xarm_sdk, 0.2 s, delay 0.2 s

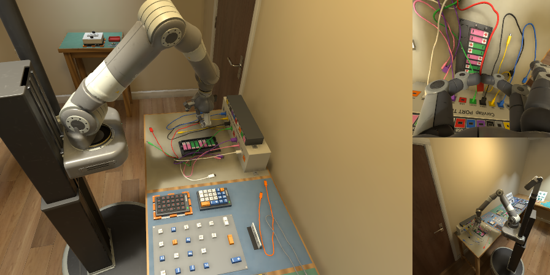R 537 131 948, -1 9 -100, -5 100 9, 0, tips 0 -13 158, 30 108 169, 0 8 160, -30 108 169. Base. Camera 149 -727 1716, 33 66 -68, 92 -39 7
arm.set_servo_cartesian([536.7, 130.5, 948.4, 175.1, -0.5, -177.3])
arm.set_gripper_position(0)
arm.move_thumb(0.0, -12.5, 157.8)
arm.move_index(30.3, 108.0, 168.9)
arm.move_middle(0.0, 7.6, 160.4)
arm.move_ring(-30.3, 107.7, 169.3)
base.move(0.0, 0.0, 0.0)

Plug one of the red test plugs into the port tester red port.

arm.set_servo_cartesian([604.8, 108.6, 899.3, 176.1, 0.2, -189.7])
arm.move_thumb(0.0, 1.5, 148.8)
arm.move_index(30.3, 104.2, 171.7)
arm.move_middle(0.0, -15.4, 144.4)
arm.move_ring(-30.3, 105.7, 170.3)
base.move(0.1, 0.0, 0.0)
